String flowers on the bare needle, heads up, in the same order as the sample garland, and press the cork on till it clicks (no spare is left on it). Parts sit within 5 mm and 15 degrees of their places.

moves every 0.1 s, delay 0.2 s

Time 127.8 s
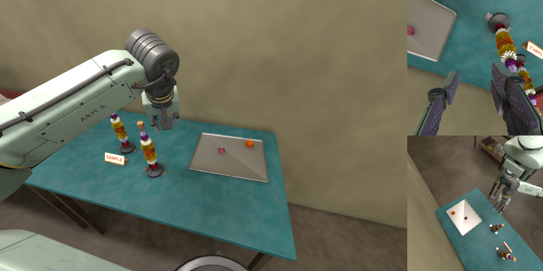C539 R471568352485587547404500471045e422547262 E508539

hold
hold
hold
hold
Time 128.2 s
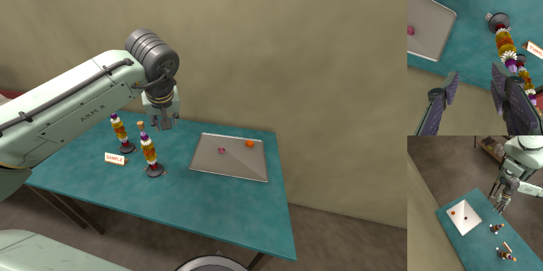C539 R471568352485587547404500471045e422547262 E508539

done
